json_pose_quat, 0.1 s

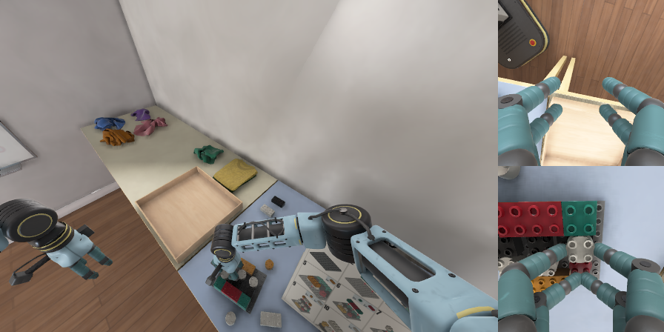R 356 65 45, 0 3 -100, 53 85 3, 25, tips 19 -21 129, 19 20 130, -19 5 126, -19 -5 126. L 328 420 218, 0 -1 -100, 53 85 0, 46, tips 18 31 131, 19 -31 131, -19 -31 131, -19 31 131. Base. Camera 135 -1 738, 74 -2 -67, -3 -100 0
{"right": {"position": [0.356, 0.065, 0.045], "rotation": [0.003, -0.274, -0.962, -0.014], "gripper": 0.025, "thumb": [0.019, -0.021, 0.129], "index": [0.019, 0.020, 0.130], "middle": [-0.019, 0.005, 0.126], "ring": [-0.019, -0.005, 0.126]}, "left": {"position": [0.328, 0.420, 0.218], "rotation": [0.002, 0.275, 0.961, -0.003], "gripper": 0.046, "thumb": [0.018, 0.031, 0.131], "index": [0.019, -0.031, 0.131], "middle": [-0.019, -0.031, 0.131], "ring": [-0.019, 0.031, 0.131]}, "base": [0.000, 0.000, 0.000]}

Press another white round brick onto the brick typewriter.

{"right": {"position": [0.356, 0.065, 0.049], "rotation": [-0.002, -0.276, -0.961, -0.012], "gripper": 0.027, "thumb": [0.018, -0.022, 0.129], "index": [0.019, 0.021, 0.130], "middle": [-0.019, 0.006, 0.126], "ring": [-0.019, -0.007, 0.126]}, "left": {"thumb": [0.018, 0.032, 0.131], "index": [0.019, -0.030, 0.131]}}
